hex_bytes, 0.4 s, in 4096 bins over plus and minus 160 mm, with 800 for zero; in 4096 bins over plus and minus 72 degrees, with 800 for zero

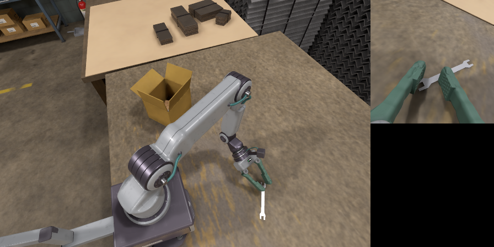R 225 708 227, 55 47 -69, -78 0 -62, 22. Camera 741, -7 81 59, 100 9 0

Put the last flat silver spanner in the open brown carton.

7B381483E800800800EF6
